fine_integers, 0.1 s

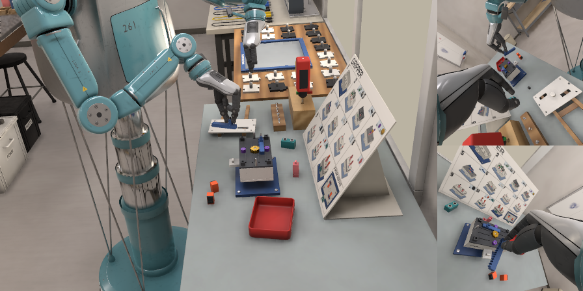R 402 -19 985, 10 -6 -99, 99 7 10, 0, tips 15 38 125, 16 55 126, 7 45 65. L 326 250 1019, 0 0 -100, -42 91 0, 5, tips 15 -32 124, 15 -61 126, 7 -44 74. Base. Camera 1036 -1015 1599, -49 71 -51, 85 52 -9
40246,-1944,98457,20680,22089,386,0,1532,3766,12498,1599,5533,12634,666,4485,6539,32623,25002,101863,-6709,30649,35,533,1519,-3214,12394,1534,-6137,12572,653,-4358,7392,0,0,0

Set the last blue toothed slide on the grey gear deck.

41622,-2624,98854,22779,20074,176,20,1652,4483,12289,1724,4833,12384,667,4486,6527,32620,24972,101853,-6714,30653,26,517,1512,-3211,12390,1530,-6159,12571,645,-4284,7310,1,-6,2
